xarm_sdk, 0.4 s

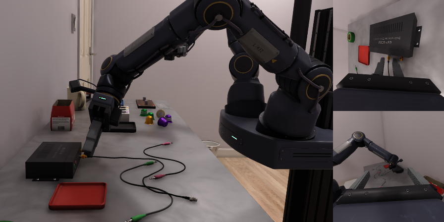R 397 -120 1074, 40 91 -7, 92 -40 1, 110. L 604 262 834, 26 58 -77, 0 -80 -60, 22. Camera 537 958 1058, -15 -97 -18, -99 14 6
right.set_servo_cartesian([397.2, -120.3, 1073.9, 175.5, -86.0, 70.7])
right.set_gripper_position(850)
left.set_servo_cartesian([604.2, 262.1, 834.0, -141.8, -11.9, -9.5])
left.set_gripper_position(173)

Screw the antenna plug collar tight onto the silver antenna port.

right.set_servo_cartesian([397.0, -120.5, 1074.0, 174.2, -86.0, 72.0])
left.set_servo_cartesian([577.2, 249.7, 898.0, -142.3, -17.4, -12.8])
